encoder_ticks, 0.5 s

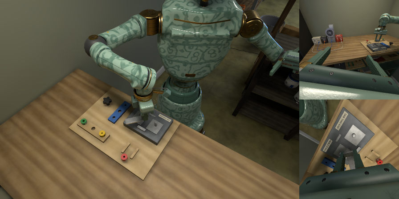R joints 105 48 -87 99 -126 117 -95, 530 -251 107, 1 0 -100, 96 28 1, 25. L joints 11 50 35 135 -102 72 -50, 449 291 258, 70 -69 -17, -71 -66 -25, 110. Torso joints 243. Base. Camera 971 -220 750, -63 -1 -78, -3 100 0
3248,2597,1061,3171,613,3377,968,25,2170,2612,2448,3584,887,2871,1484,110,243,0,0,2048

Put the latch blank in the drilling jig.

3256,2593,1044,3299,644,3343,659,16,2171,2612,2448,3584,887,2871,1485,110,243,0,0,2048
